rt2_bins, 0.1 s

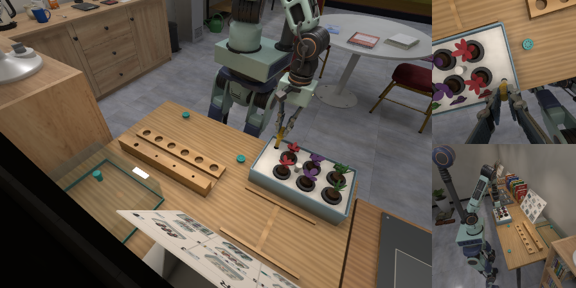R 249 337 157, 0 0 -100, 14 -99 0, 15. Camera 812 505 644, -53 -43 -73, -65 76 3

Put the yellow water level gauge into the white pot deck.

0 128 128 126 128 128 128 238
